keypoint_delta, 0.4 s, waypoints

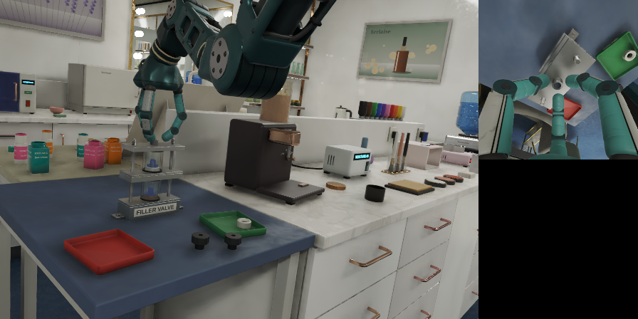R -164 108 795, 0 100 0, 76 0 -65, 27, tips 0 -23 152, 18 11 152, -18 10 152. Camera 1160, 2 18 98, 99 -11 0

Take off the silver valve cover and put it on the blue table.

R499511499504499498497499504t500501501i501501501m499501500
